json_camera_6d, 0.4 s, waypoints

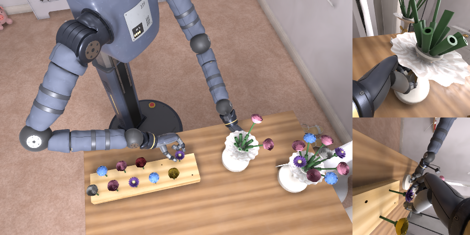R 12 150 1033, 57 74 36, 63 -67 39, 25, tips 15 18 124, 15 72 126, 7 43 74, -10 40 66, -21 39 60. L 274 166 1118, -19 96 19, -96 -22 14, 9, tips 15 -28 124, 16 -60 125, 7 -46 62, -10 -43 56, -22 -42 51. Base. Camera 1095, -1 -50 -86
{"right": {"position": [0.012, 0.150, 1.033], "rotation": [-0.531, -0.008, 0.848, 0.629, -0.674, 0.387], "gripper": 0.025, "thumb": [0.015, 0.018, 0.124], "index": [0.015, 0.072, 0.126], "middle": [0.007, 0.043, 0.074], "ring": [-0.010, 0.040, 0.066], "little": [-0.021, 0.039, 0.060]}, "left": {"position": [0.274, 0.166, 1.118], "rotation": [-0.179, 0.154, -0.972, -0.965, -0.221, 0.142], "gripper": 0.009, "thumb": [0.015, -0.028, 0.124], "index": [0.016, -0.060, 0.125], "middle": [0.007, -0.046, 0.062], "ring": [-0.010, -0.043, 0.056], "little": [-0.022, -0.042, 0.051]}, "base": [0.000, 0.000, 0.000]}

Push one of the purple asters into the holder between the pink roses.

{"right": {"position": [0.011, 0.120, 0.982], "rotation": [-0.530, -0.007, 0.848, 0.629, -0.674, 0.388], "gripper": 0.007, "thumb": [0.015, 0.029, 0.122], "index": [0.016, 0.062, 0.123], "middle": [0.007, 0.043, 0.071], "ring": [-0.010, 0.040, 0.062], "little": [-0.020, 0.039, 0.055]}, "left": {"position": [0.273, 0.165, 1.116], "rotation": [-0.178, 0.155, -0.972, -0.964, -0.224, 0.141], "gripper": 0.000, "thumb": [0.020, -0.047, 0.118], "index": [0.019, -0.041, 0.118], "middle": [0.007, -0.046, 0.062], "ring": [-0.011, -0.043, 0.055], "little": [-0.021, -0.041, 0.052]}, "base": [0.000, 0.000, 0.000]}
